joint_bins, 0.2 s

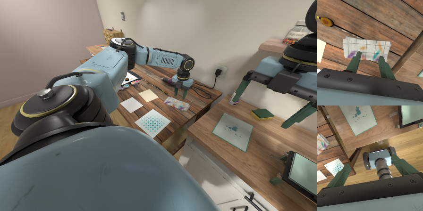R joints 106 -1 -85 76 105 -98 79, 415 76 288, 0 0 -100, 0 -100 0, 110. L joints 94 59 -108 81 95 -76 38, 490 426 81, 0 0 -100, 29 -96 0, 46. Torso joints 215. Camera 69 68 492, 42 60 -68, 82 -58 0

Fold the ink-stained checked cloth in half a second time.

128 128 128 128 128 128 128 255 122 127 128 124 127 133 136 108 128
